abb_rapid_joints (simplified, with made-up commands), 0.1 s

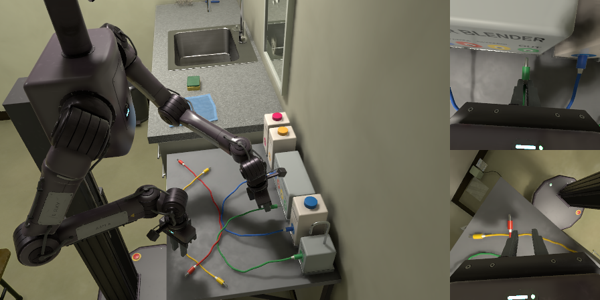R joints -38 19 -19 127 37 -90 124, 222 -221 87, -7 -7 -99, -71 70 0, 26. L joints 33 -6 -49 55 -28 -69 76, 533 -76 59, 26 0 -97, 1 -100 0, 7. Torso joints 901. Base. Camera 337 -855 1057, 6 74 -67, 99 -12 -5
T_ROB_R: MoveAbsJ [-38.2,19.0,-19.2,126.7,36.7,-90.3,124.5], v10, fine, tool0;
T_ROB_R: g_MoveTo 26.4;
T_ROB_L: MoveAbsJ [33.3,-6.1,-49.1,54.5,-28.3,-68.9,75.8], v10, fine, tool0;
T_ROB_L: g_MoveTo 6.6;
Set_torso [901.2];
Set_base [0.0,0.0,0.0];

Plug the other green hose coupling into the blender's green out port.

T_ROB_L: MoveAbsJ [33.8,-6.1,-49.6,54.2,-28.4,-68.4,75.2], v20, fine, tool0;
T_ROB_L: g_MoveTo 0.0;
Set_base [-0.1,0.1,0.0];
